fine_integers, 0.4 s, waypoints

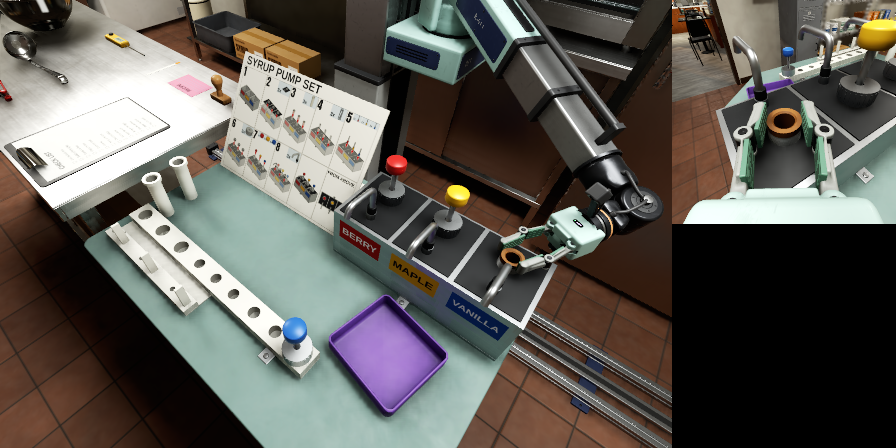R 502 -559 155, -50 -86 -14, -86 50 0, 37. Base. Camera 497 -1040 634, -42 52 -75, 76 65 2
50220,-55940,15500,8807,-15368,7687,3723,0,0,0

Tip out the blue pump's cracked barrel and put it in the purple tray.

50256,-55963,21675,8806,-15366,7689,2700,0,0,0
